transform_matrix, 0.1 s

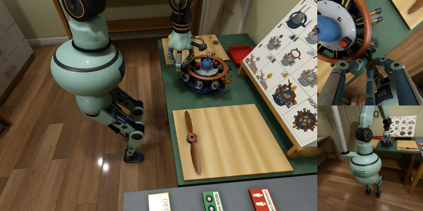R 312 -167 906, -1 0 -100, -97 -24 1, 18, tips 0 -16 145, 15 9 145, -15 9 145. Base. Camera 194 -765 1342, 3 67 -74, 100 -8 -4
matrix: 0.240 -0.971 -0.006 0.312 -0.971 -0.240 0.001 -0.167 -0.003 0.006 -1.000 0.906; gripper: 0.018; thumb: 0.000 -0.016 0.145; index: 0.015 0.009 0.145; middle: -0.015 0.009 0.145
base: 0.000 0.000 0.000

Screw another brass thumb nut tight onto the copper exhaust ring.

matrix: -0.218 -0.976 -0.004 0.312 -0.976 0.218 0.004 -0.167 -0.003 0.005 -1.000 0.905; gripper: 0.022; thumb: 0.000 0.010 0.129; index: -0.018 -0.010 0.118; middle: 0.016 -0.010 0.121
